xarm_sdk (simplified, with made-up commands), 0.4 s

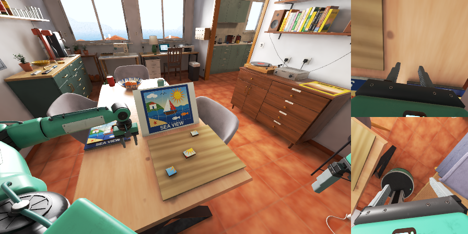R 424 -286 253, 0 0 -100, 0 -100 0, 110. L 458 453 69, 0 0 -100, -68 73 1, 50. Base. Camera 133 37 580, 74 34 -58, 41 -91 0
right.set_servo_cartesian([424.4, -285.6, 252.8, 179.9, 0.2, 0.0])
right.set_gripper_position(850)
left.set_servo_cartesian([457.9, 453.3, 69.3, 179.7, 0.0, -137.3])
left.set_gripper_position(386)
base.move(0.0, 0.0, 0.0)

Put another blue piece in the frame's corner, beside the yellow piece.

right.set_servo_cartesian([424.5, -285.6, 252.9, 179.9, 0.1, 0.0])
left.set_servo_cartesian([439.0, 356.7, 68.7, 180.1, -0.3, -168.1])
